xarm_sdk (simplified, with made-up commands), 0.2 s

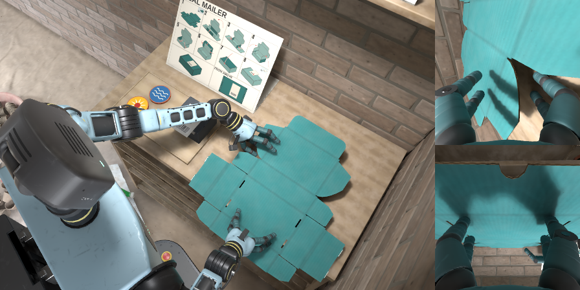R 396 -116 822, 76 21 -61, -27 96 0, 112, tips 19 -66 130, 19 67 131, -19 66 131, -19 -66 131. L 602 66 853, 38 -69 -61, -30 54 -79, 79, tips 18 48 131, 19 -48 131, -19 -48 131, -19 48 131. Base. Camera 117 -311 1989, 28 38 -88, 79 -61 -1
right.set_servo_cartesian([395.5, -115.5, 821.7, 179.8, 52.1, -164.5])
right.set_gripper_position(850)
right.move_thumb(18.5, -66.1, 130.3)
right.move_index(18.6, 66.5, 130.9)
right.move_middle(-18.6, 65.8, 131.2)
right.move_ring(-18.6, -65.8, 131.2)
left.set_servo_cartesian([602.4, 66.0, 852.8, -127.9, -0.1, -150.9])
left.set_gripper_position(605)
left.move_thumb(18.4, 47.9, 130.5)
left.move_index(18.6, -47.7, 130.9)
left.move_middle(-18.6, -47.9, 130.8)
left.move_ring(-18.6, 47.6, 131.0)
base.move(0.0, 0.0, 0.0)

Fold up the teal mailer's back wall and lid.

right.set_servo_cartesian([395.4, -115.4, 820.3, 179.7, 52.0, -164.5])
right.move_thumb(19.3, -64.6, 130.8)
right.move_index(18.6, 65.7, 131.2)
right.move_middle(-18.6, 65.7, 131.2)
right.move_ring(-18.6, -65.7, 131.2)
left.set_servo_cartesian([605.1, 36.9, 859.9, -128.1, 2.4, -153.3])
left.set_gripper_position(609)
left.move_thumb(18.4, 47.7, 130.6)
left.move_index(18.6, -48.1, 130.8)
left.move_middle(-18.6, -48.1, 130.8)
left.move_ring(-18.6, 47.9, 131.0)
base.move(0.1, 0.1, 0.0)
